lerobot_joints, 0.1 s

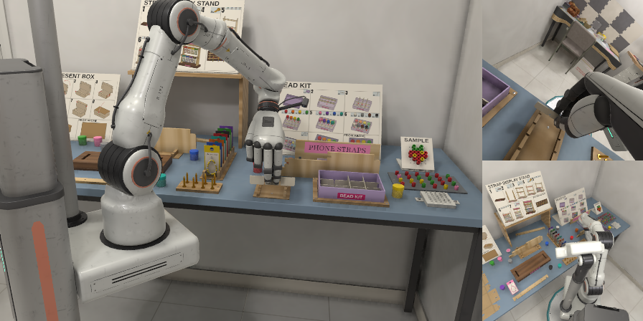R joints -13 18 104 -55 107 116, 494 0 66, 1 0 -100, -65 -76 0, 0, tips 21 56 176, 34 75 178, 9 75 178, -14 57 87, -30 57 78. Torso joints 401. Base. Camera -269 -928 543, 54 77 -34, 82 -57 1
{"j1.pos": -12.8, "j2.pos": 18.2, "j3.pos": 104.2, "j4.pos": -55.4, "j5.pos": 107.4, "j6.pos": 115.6, "grip.pos": 0, "thumb_x.pos": 21.4, "thumb_y.pos": 56.1, "thumb_z.pos": 176.2, "index_x.pos": 33.5, "index_y.pos": 75.2, "index_z.pos": 178.0, "middle_x.pos": 8.5, "middle_y.pos": 75.3, "middle_z.pos": 177.7, "ring_x.pos": -13.9, "ring_y.pos": 57.0, "ring_z.pos": 86.9, "little_x.pos": -29.9, "little_y.pos": 57.0, "little_z.pos": 78.0, "t1.pos": 400.7, "forward.pos": 0.0, "left.pos": 0.0, "turn_left.pos": 0.0}

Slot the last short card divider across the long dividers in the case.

{"j1.pos": -13.6, "j2.pos": 16.4, "j3.pos": 103.7, "j4.pos": -59.1, "j5.pos": 107.8, "j6.pos": 109.8, "grip.pos": 0, "thumb_x.pos": 22.6, "thumb_y.pos": 63.7, "thumb_z.pos": 173.8, "index_x.pos": 32.4, "index_y.pos": 70.4, "index_z.pos": 176.4, "middle_x.pos": 8.2, "middle_y.pos": 71.6, "middle_z.pos": 176.1, "ring_x.pos": -13.9, "ring_y.pos": 58.0, "ring_z.pos": 82.9, "little_x.pos": -29.9, "little_y.pos": 58.0, "little_z.pos": 75.0, "t1.pos": 400.6, "forward.pos": -0.1, "left.pos": 0.0, "turn_left.pos": 0.0}
